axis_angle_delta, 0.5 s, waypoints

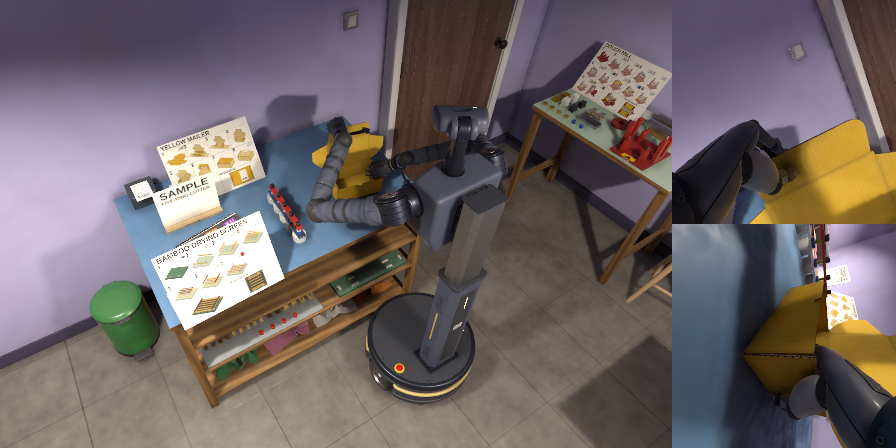R 577 -69 846, 61 -13 -78, 21 98 0, 6, tips 16 35 124, 20 55 124, 4 56 124, -12 55 122, -27 56 109. L 669 59 1101, 45 -35 -82, -84 15 -53, 2, tips 15 -34 125, 21 -51 126, 4 -51 124, -13 -48 121, -28 -50 110. Base. Camera -803 984 2397, 58 -35 -74, -52 -85 0

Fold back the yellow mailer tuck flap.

right position: 0.1 -0.2 -0.3; rotation: -0.08 -0.99 0.15 1.4; gripper: 0.0; thumb: -0.3 1.2 -0.4; index: 0.0 -0.5 -0.2; middle: 0.0 0.0 0.0; ring: 0.0 -0.4 -0.2; little: 0.0 0.0 0.0
left position: -2.8 0.5 -1.7; rotation: -0.19 -0.98 0.02 20.7; gripper: 0.0; thumb: 0.1 -1.6 -0.6; index: -0.1 0.7 -0.2; middle: 0.0 0.0 0.0; ring: 0.0 0.1 -0.1; little: 0.1 0.1 0.0
